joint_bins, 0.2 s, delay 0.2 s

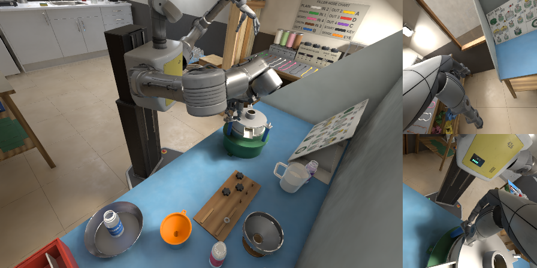R joints 100 58 -82 115 144 -79 -85, 453 -107 973, 0 0 -100, -91 42 0, 5, tips 17 35 122, 18 66 124, 7 47 73, -11 44 65. L joints -28 93 76 115 102 -98 25, 386 555 1196, 0 0 -100, -100 0 0, 104, tips 9 10 133, 25 -112 135, 7 -113 135, -11 -113 131. Torso joints 612. Base. Camera 502 -834 1464, -19 74 -65, 95 30 7

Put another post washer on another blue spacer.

127 128 128 128 127 128 128 4 128 127 128 127 129 128 128 128 128 128 128 128 128 128 128 128 128 128 128 255 128 128 128 128 128 128 128 128 128 128 128 128 128 128 128 128
